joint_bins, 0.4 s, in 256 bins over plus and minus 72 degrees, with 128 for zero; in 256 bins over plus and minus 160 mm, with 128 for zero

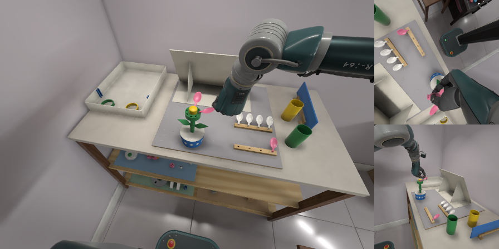R joints 118 38 -106 114 -78 68 53, 511 -22 251, 71 36 -60, -60 -15 -79, 0, tips 16 38 124, 17 53 126, 7 45 62, -10 43 56, -22 42 51. Torso joints 663. Base. Camera 128 12 579, 62 13 -78, 21 -98 0

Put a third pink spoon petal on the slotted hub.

137 108 127 120 130 132 180 0 128 128 128 128 128 128 128 128 128 128 128 128 128 128 128 129 128 128 128
